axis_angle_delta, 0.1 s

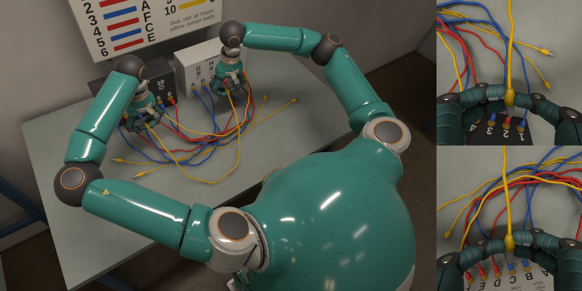R 527 -64 133, 1 0 -100, 24 97 0, 7, tips 0 -12 128, 12 11 130, -12 11 131. L 531 235 132, 1 0 -100, -18 98 0, 7, tips 0 13 129, 12 -11 130, -12 -11 131. Base. Camera -43 353 850, 46 -32 -83, -53 -85 3

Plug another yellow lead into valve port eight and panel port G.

right position: 2.7 1.4 -1.4; rotation: 0.00 -0.06 1.00 9.0; gripper: 0.0; thumb: 0.0 0.9 -0.4; index: 0.0 -0.9 -0.5; middle: 0.0 -1.0 -0.5
left position: 2.8 -1.7 -1.4; rotation: 0.00 -0.06 -1.00 8.5; gripper: 0.0; thumb: 0.0 -1.0 -0.6; index: 0.0 0.8 -0.4; middle: 0.0 0.9 -0.4
